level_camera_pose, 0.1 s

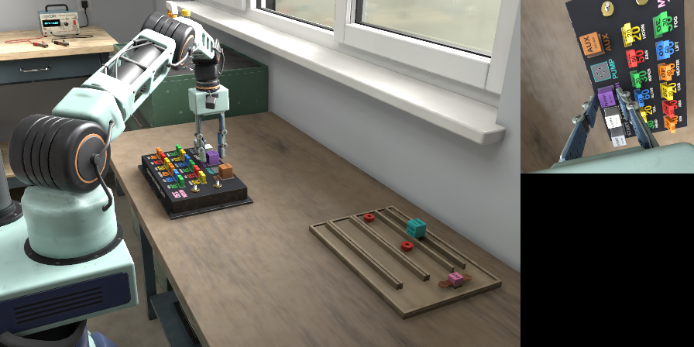R -134 569 1397, 2 100 0, -91 2 -42, 42. Base. Camera 645, 0 41 91, 100 0 0
R467642599502600500409502458042 B500500500

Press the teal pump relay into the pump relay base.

R467642599502600499409502458043
